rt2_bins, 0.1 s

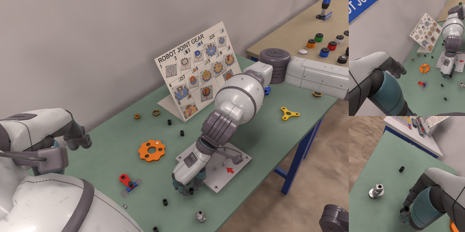R 638 286 41, 1 0 -100, 52 85 0, 3, tips 22 40 153, 24 74 155, 8 54 93. L 670 561 478, 0 0 -100, -61 79 0, 119, tips 21 14 152, 30 -130 154, 6 -130 154. Base. Camera 380 644 820, 45 -56 -70, -83 -55 -9

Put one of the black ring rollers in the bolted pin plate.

0 123 110 133 128 128 111 255 128 130 127 128 126 127 128 128 127 128 128 128 128 128 128 0 128 128 128 128 128 128 128 128 128 128 128 128
